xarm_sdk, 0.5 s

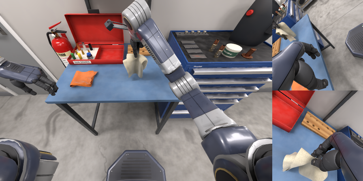R 598 3 1036, 5 -1 -100, 99 -10 5, 0, tips 15 35 126, 23 48 125, 5 49 125, -10 43 56, -22 42 51. L 363 392 1000, 0 0 -100, -8 100 0, 65, tips 15 -7 124, 24 -86 125, 7 -87 125, -10 -41 66, -21 -39 59. Base. Head 0 52. Camera 109 2 1339, 61 0 -79, 0 -100 0
right.set_servo_cartesian([598.1, 2.5, 1036.1, 177.1, 0.1, 84.3])
right.set_gripper_position(0)
right.move_thumb(14.6, 34.8, 125.7)
right.move_index(23.4, 48.4, 125.1)
right.move_middle(5.2, 49.2, 125.1)
right.move_ring(-10.2, 43.1, 56.1)
right.move_little(-21.9, 41.9, 50.9)
left.set_servo_cartesian([362.7, 392.1, 1000.3, -179.9, 0.0, -175.2])
left.set_gripper_position(575)
left.move_thumb(14.8, -6.6, 124.3)
left.move_index(23.5, -86.3, 125.5)
left.move_middle(6.6, -87.0, 125.0)
left.move_ring(-9.7, -40.5, 66.3)
left.move_little(-21.2, -38.8, 59.4)
base.move(0.0, 0.0, 0.0)
head.move(0.0, 51.9)

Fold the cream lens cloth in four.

right.set_servo_cartesian([591.3, 10.6, 1036.0, 177.2, 0.4, 101.6])
right.move_thumb(18.2, 69.3, 109.9)
right.move_index(18.8, 33.3, 118.4)
right.move_middle(4.7, 36.3, 117.4)
right.move_ring(-10.7, 42.7, 55.6)
right.move_little(-21.3, 41.1, 51.5)
left.set_servo_cartesian([362.6, 392.2, 1000.3, -179.9, 0.0, -175.2])
left.set_gripper_position(571)
left.move_thumb(15.0, -7.4, 125.0)
left.move_index(23.5, -86.0, 125.5)
left.move_middle(6.6, -86.2, 125.7)
left.move_ring(-9.7, -40.6, 66.4)
left.move_little(-20.9, -38.7, 59.3)
